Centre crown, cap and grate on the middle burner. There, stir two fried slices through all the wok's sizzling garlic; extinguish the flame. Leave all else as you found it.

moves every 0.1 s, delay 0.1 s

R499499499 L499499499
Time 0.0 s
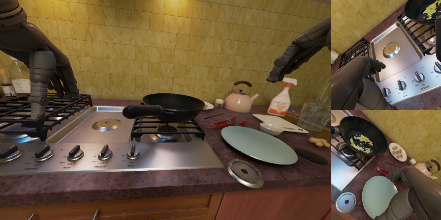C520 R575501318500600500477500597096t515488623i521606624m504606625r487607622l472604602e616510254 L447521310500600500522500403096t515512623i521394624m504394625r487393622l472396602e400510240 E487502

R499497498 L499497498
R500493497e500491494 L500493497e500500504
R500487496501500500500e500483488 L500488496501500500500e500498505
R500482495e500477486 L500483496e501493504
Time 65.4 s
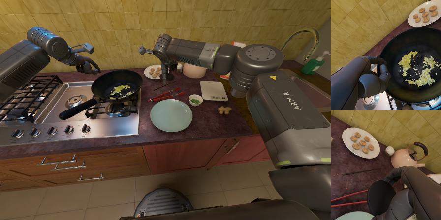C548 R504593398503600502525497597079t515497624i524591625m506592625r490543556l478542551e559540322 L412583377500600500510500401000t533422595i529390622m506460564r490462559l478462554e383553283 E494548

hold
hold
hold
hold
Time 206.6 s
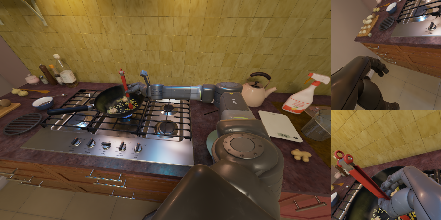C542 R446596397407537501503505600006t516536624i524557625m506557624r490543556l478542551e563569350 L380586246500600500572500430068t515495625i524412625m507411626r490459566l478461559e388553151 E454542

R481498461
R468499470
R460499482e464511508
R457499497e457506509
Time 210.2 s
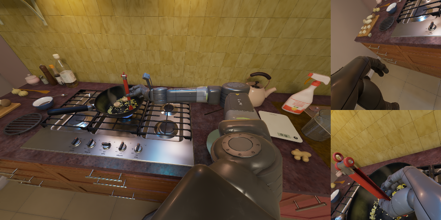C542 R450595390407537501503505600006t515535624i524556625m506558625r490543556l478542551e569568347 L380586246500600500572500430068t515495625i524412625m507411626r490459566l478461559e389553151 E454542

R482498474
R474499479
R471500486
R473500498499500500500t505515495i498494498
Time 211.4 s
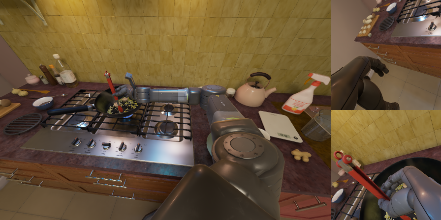C542 R429596391407537501503506600006t516535624i523556625m506556623r490543556l478542551e551574352 L380587246500600500572500430068t515495625i524412625m507411626r490459566l478461559e389553151 E454542

R488497470e489503501
R486496475
R481495485
R477497501
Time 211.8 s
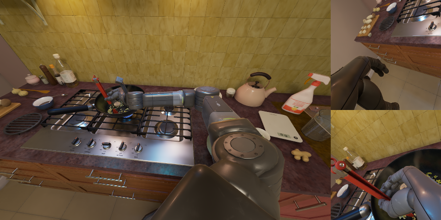C542 R422595380407537501503505600006t515535624i523556625m506557623r490543556l478542551e545576352 L380587246500600500572500430068t515495625i524412625m507411626r490459566l478461559e389553151 E454542

R476499515
R481500524
R487500529t502515495i499492497m500495499e483495501
R491500532t501513496i499493497m500497499e485493501
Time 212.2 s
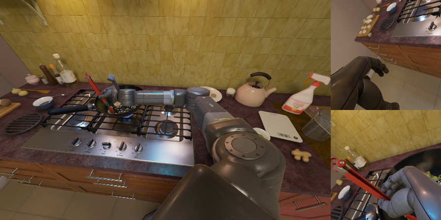C542 R413595387407537501503506600006t516535624i523556625m506556623r490543556l478542551e536577353 L380587246500600500572500430068t515495625i524412625m507411626r490459566l478461559e389553151 E454542

R494499532t501514495i499492497m500496499
R498499532t501515495
R504499531i498491497
R515499523
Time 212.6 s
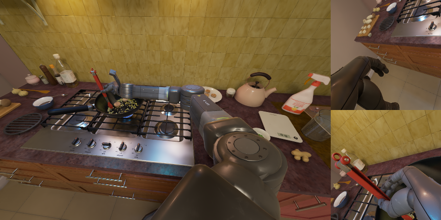C542 R411596401407537501503506600007t516535624i523556625m507557624r490543556l478542551e530574353 L380587246500600500572500430068t515495625i524412625m507411626r490459566l478461559e389553151 E454542

R526499513
R533499504
R531498499e529496501
R515499507e511494501
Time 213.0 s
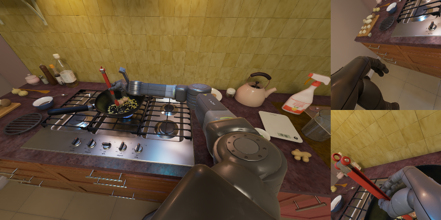C542 R421596406407537501503506600006t515535624i523556625m507557624r490543556l478542551e537573353 L380587246500600500572500430068t515495625i524412625m507411626r490459566l478461559e389553151 E454542

R496499518e487493502
R482499522
R479499522
R487498523
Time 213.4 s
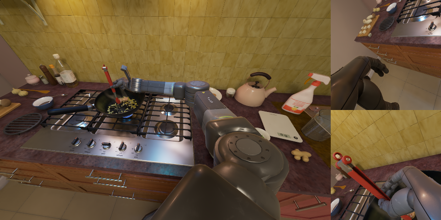C542 R419596414407537501503506600006t515535624i523556625m507557624r490543556l478542551e534570354 L380587246500600500572500430068t515495625i524412625m507411626r490459566l478461559e389553151 E454542

R499495526
R514494525
R525496521
R531498516
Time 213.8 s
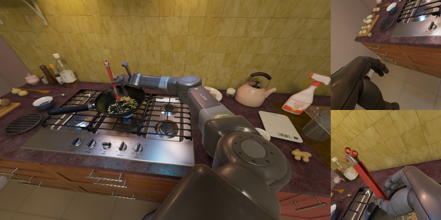C542 R420595424407537501503506600006t517535624i522557626m507555623r490543556l478542551e526565354 L380587246500600500572500430068t515495625i524412625m507411626r490459566l478461559e389553151 E454542

R531500508t498515495
R525502492
R516503478
R506501470t497514495i499489496m500498499e525517497
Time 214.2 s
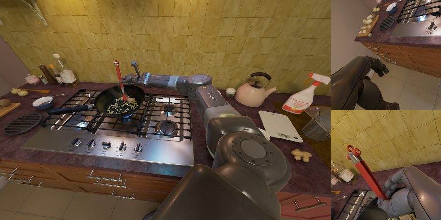C542 R431596424407537501503506600006t517535624i522558626m507555624r490543556l478542551e536564355 L380587246500600500572500430068t515495625i524412625m507411626r490459566l478461559e389553151 E454542

R499498468501500500500
R500497470i499491496m499495497
R505499478
R510499499t501509498i499495498m499495498
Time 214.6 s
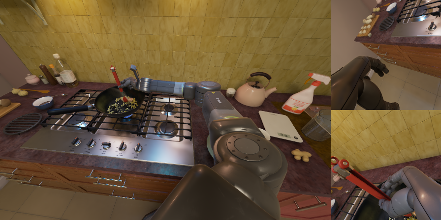C542 R432595412407538502504505600006t513535624i523555625m507558624r490543556l478542551e545570354 L380586246500600500572500430068t515495625i524412625m507411626r490459566l478461559e389553151 E454542

R512499519
R512499530t503510497i500496499
R512498530m500496498
R517496522t501512496i499494497
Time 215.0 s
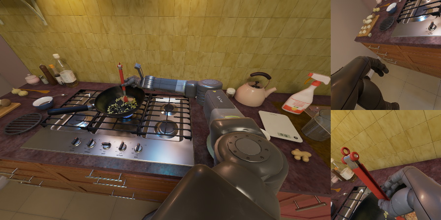C542 R436596420407537501503505600007t515534624i523556625m506556624r490543556l478542551e546569354 L380586246500600500572500430068t515495625i524412625m507411626r490459566l478461559e389553151 E454542

R523495512t499513496i498491497m500496498
R522497494t498515495i498490496m500495498
R515500479
R503501471e519511494
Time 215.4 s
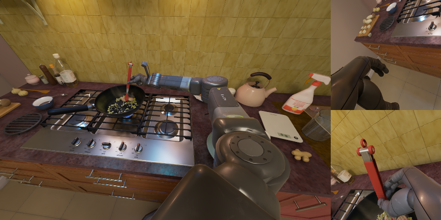C542 R444595422407537501503505600007t516535624i523557625m507556624r490543556l478542551e550565353 L380586246500600500572500430068t515495625i524412625m507411626r490459566l478461559e389553151 E454542

R495500470e511508496
R498499476
R508499485
R519498499t502515495i499493498m499494497
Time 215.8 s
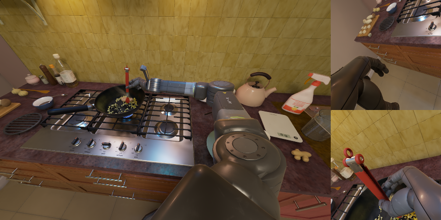C542 R444595412407537501504505600007t513535624i523555625m507557624r490543556l478542551e557569352 L380587246500600500572500430068t515495625i524412625m507411626r490459566l478461559e389553151 E454542

R526497506
R525497497
R519497481
R509499471
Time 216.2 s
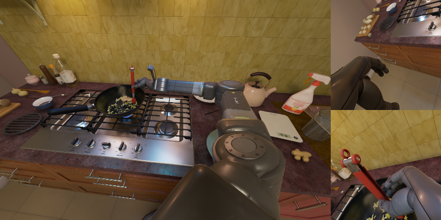C542 R453595412407537501504505600007t513534624i523555625m506557624r490543556l478542551e565567349 L380586246500600500572500430068t515495625i524412625m507411626r490459566l478461559e389553151 E454542

R499499468
R487500470t503515495
R480501476
R479501484e488505504
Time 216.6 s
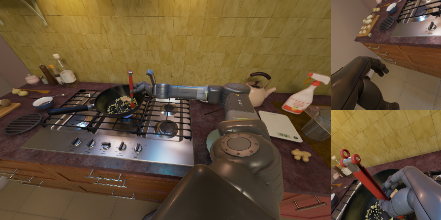C542 R453595400407537502504505600007t514534624i523555625m506557624r490543556l478542551e569569347 L380586246500600500572500430068t515495625i524412625m507411626r490459566l478461559e388553151 E454542

R483500491
R491499497
hold
hold
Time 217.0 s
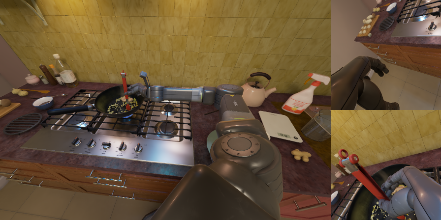C542 R446596395407537501503505600007t514534624i523555625m506557624r490543556l478542551e565571349 L380587246500600500572500430068t515495625i524412625m507411626r490459566l478461559e389553151 E454542

hold
R500499499t503516495i498493497
hold
hold
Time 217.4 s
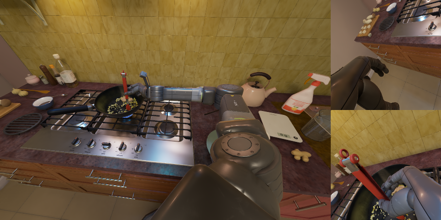C542 R446596395407537501503505600007t514534624i523555625m506557624r490543556l478542551e565571349 L380587246500600500572500430068t515495625i524412625m507411626r490459566l478461559e389553151 E454542

R495499494
R489499487
R478499484
R468500487
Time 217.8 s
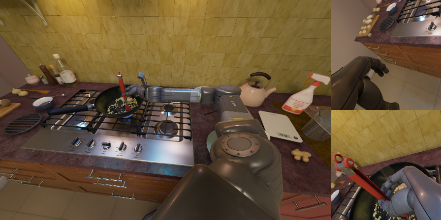C542 R443596392407537501503505600007t514534624i523555625m506557624r490543556l478542551e563572349 L380587246500600500572500430068t515495625i524412625m507411626r490459566l478461559e389553151 E454542

R462500496t504513496i500494498m500496499
R464499509t503511496i500495498m500497499e464504507
R472499522e468499506
R483498532i498493497e476496504
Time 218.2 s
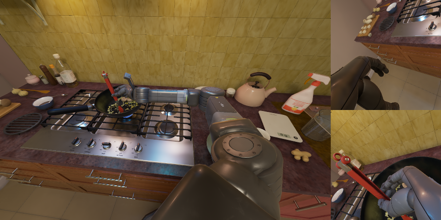C542 R428596393407538501503505600007t515535624i524556625m507556624r490543556l478542551e550576352 L380586246500600500572500430068t515495625i524412625m507411626r490459566l478461559e389553151 E454542

R501498535t502513496m499496498
R517498532t502514495i498492497m499495498
R530498519t503515495
R537498505t502516495i499491497m500494498
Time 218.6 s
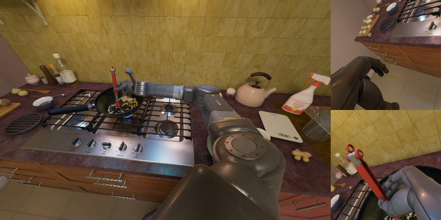C542 R429596406407537501503505600007t516535624i523556625m506556624r490543556l478542551e545574353 L380587246500600500572500430068t515495625i524412625m507411626r490459566l478461559e389553151 E454542

R533498486
R523498472e528498494
R507499464e515501496
R491499464e500504499
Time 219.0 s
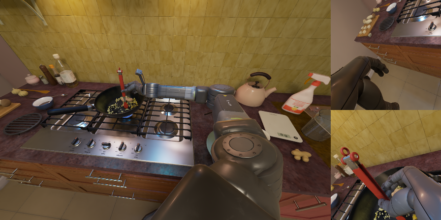C542 R441596399407537501504505600006t515535624i523556625m506557625r490543556l478542551e557572351 L380586246500600500572500430068t515495625i524412625m507411626r490459566l478461559e389553151 E454542

R476499470
R467499480
R463500494
R463499507
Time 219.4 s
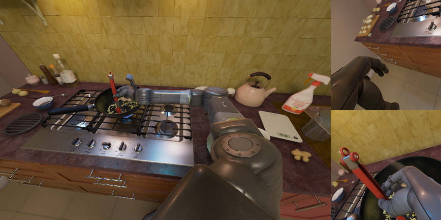C542 R432596389407537501503505600006t515535624i523556625m506557625r490543556l478542551e553576351 L380587246500600500572500430068t515495625i524412625m507411626r490459566l478461559e389553151 E454542

R469498519
R476498528e470496503
R488498535e479491503
R500499538e487490503
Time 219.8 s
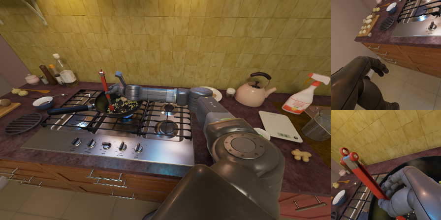C542 R418596396407537501503505600006t515535624i523556625m506556625r490543556l478542551e538577352 L380587246500600500572500430068t515495625i524412625m507411626r490459566l478461559e389553151 E454542

R514498536
R525498531
R534498521t501513496i499492497m500496498
R539499509t501510497i499494498m500497498
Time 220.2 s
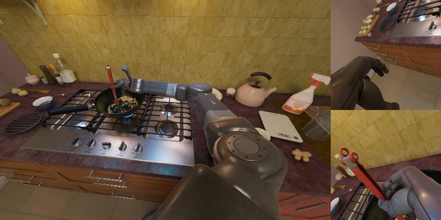C542 R424595412407537501503505600006t515535624i523556625m506556625r490543556l478542551e537573353 L380586246500600500572500430068t515495625i524412625m507411626r490459566l478461559e389553151 E454542

R537499494t502512496i499493497m499496498
R532499480t502514495i498492497m499494497e536498495
R518499469t502516495i498492497
R503498464m500493496
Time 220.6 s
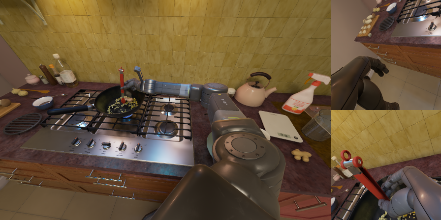C542 R438596408407537502504505600007t514534624i523555625m506557625r490543556l478542551e552572352 L380586246500600500572500430068t515495625i524412625m507411626r490459566l478461559e389553151 E454542

R485499468t503516494
R473499478
R471499489
R478499500
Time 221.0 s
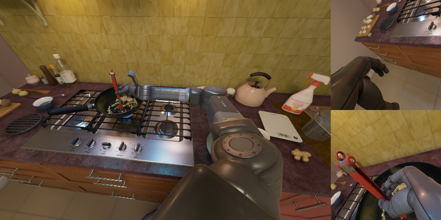C542 R431596397407537501503505600006t514535624i523555625m507557624r490543556l478542551e551575352 L380587246500600500572500430068t515495625i524412625m507411626r490459566l478461559e389553151 E454542

R488499503
hold
hold
hold
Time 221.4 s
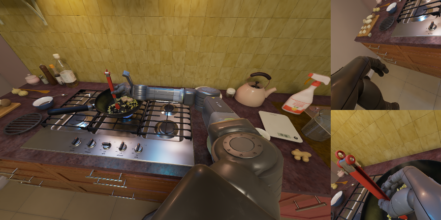C542 R426596397407537501503505600006t515535624i523555625m507557624r490543556l478542551e546577352 L380587246500600500572500430068t515495625i524412625m507411626r490459566l478461559e389553151 E454542

hold
hold
hold
R494498506e492496502
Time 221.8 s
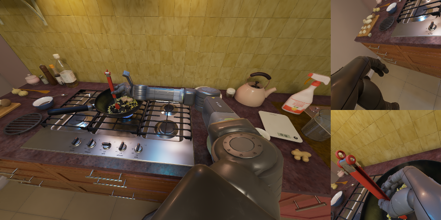C542 R426596397407537501503505600006t515535624i523555625m507557624r490543556l478542551e546577352 L380587246500600500572500430068t515495625i524412625m507411626r490459566l478461559e389553151 E454542

R487498513
R481498520
R479499524
R484499529
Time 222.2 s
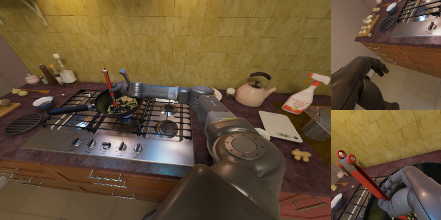C542 R421596403407537501503505600006t515535624i523555625m507557624r490543556l478542551e539575353 L380587246500600500572500430068t515495625i524412625m507411626r490459566l478461559e389553151 E454542

R492498531
R501496531
R509496529e492483502
R515497526
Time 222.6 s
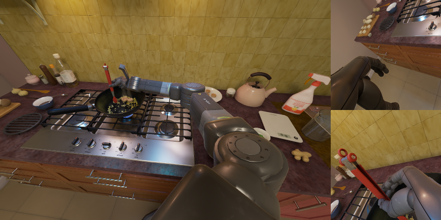C542 R418596417407537501503505600006t515535624i523556625m507556624r490543556l478542551e530572353 L380587246500600500572500430068t515495625i524412625m507411626r490459566l478461559e389553151 E454542

R518497523
R518498517
R517497512
R516498508
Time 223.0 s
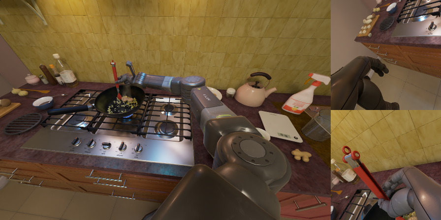C542 R423595425407537501503505600006t516535624i523556625m507556624r490543556l478542551e530566354 L380587246500600500572500430068t515495625i524412625m507411626r490459566l478461559e389553151 E454542

R515498506
R514499502
R512498500
R510499497
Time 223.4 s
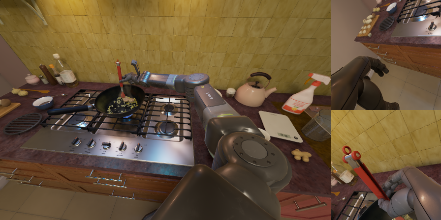C542 R429595428407537501503505600006t516535624i523556625m507556624r490543556l478542551e533563355 L380587246500600500572500430068t515495625i524412625m507411626r490459566l478461559e389553151 E454542

R507500494
R503501491
R500500487
R500499483
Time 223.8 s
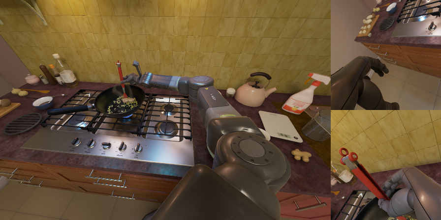C542 R432595426407537501503505600006t515535624i523556625m507556624r490543556l478542551e538565355 L380587246500600500572500430068t515495625i524412625m507411626r490459566l478461559e389553151 E454542

R499499480
R498499478
R499499478
R498499477
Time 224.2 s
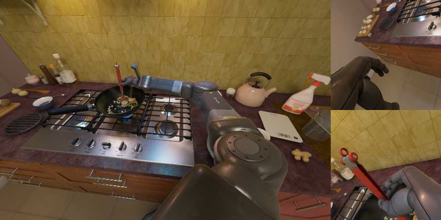C542 R431596418407537501504505600006t515535624i523556625m507556624r490543556l478542551e542571354 L380587246500600500572500430068t515495625i524412625m507411626r490459566l478461559e389553151 E454542

R498499477
R499498477e509503498
R501498479
R506499484
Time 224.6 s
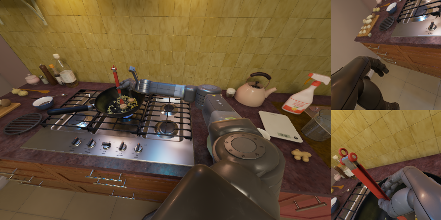C542 R431596408407537501504505600006t515535624i523556625m507556624r490543556l478542551e546574353 L380587246500600500572500430068t515495625i524412625m507411626r490459566l478461559e389553151 E454542

R513499490
R523498493
R530499493 L502499500t500498500i500503500m500503500
R536498497 L505501507500498500500t500495500i500505500m500505500
